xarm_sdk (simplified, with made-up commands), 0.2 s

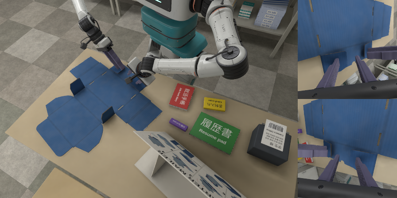R 358 -59 45, -11 57 -81, -6 -82 -57, 50. L 359 52 45, -9 -58 -81, 8 -82 57, 50. Base. Camera 737 596 823, -36 -42 -83, -70 71 -6
right.set_servo_cartesian([358.3, -59.3, 45.3, -145.2, 7.2, 0.7])
right.set_gripper_position(333)
left.set_servo_cartesian([359.0, 51.6, 45.2, 145.0, 7.1, 0.9])
left.set_gripper_position(334)
base.move(0.0, 0.0, 0.0)

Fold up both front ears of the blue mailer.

right.set_servo_cartesian([358.0, -56.9, 39.2, -145.1, 7.2, 0.6])
left.set_servo_cartesian([358.6, 49.4, 38.5, 144.9, 7.1, 0.9])
base.move(0.1, 0.1, 0.0)
